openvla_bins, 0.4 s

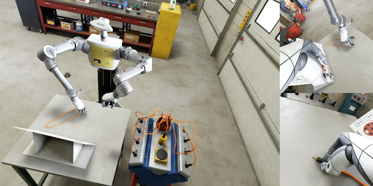R -506 172 1485, -2 65 76, 65 58 -49, 0, tips 16 38 134, 19 61 135, 7 47 70, -11 45 62. L -217 91 1141, -11 72 69, 99 17 -2, 15, tips 15 -29 134, 17 -73 135, 7 -47 80, -11 -44 71. Base. Camera 1200, 14 -73 -66

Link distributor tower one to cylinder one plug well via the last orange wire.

130 115 116 128 128 128 0 128 128 128 128 128 128 128 129 127 128 129 128 128 128 128 128 128 128 37 128 128 128 128 128 128 128 128 128 128 128 128 128 128 128
